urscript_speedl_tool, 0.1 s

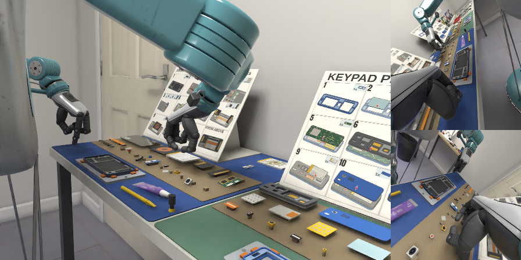R -30 199 733, -2 100 1, -71 -2 71, 6, tips 17 31 106, 18 62 108, 6 43 75. L -334 207 854, 0 100 0, -96 0 27, 0, tips 21 -44 80, 17 -48 124, 6 -44 75. Base. Camera 252, 1 19 98, 100 -4 0

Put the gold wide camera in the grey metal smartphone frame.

speedl(in_tool([-0.012, 0.012, 0.076, -0.02, 0.01, -0.12]), a=5) # right
rq_move(237) # right
set_thumb([0.000, 0.000, 0.000]) # right
set_index([0.000, 0.000, 0.000]) # right
set_middle([0.000, 0.000, 0.000]) # right
speedl(in_tool([0.000, 0.000, 0.000, 0.00, 0.00, 0.00]), a=5) # left
rq_move(255) # left
set_thumb([0.000, 0.000, 0.000]) # left
set_index([0.000, 0.000, 0.000]) # left
set_middle([0.000, 0.000, 0.000]) # left
set_base([0.000, 0.000, 0.00])
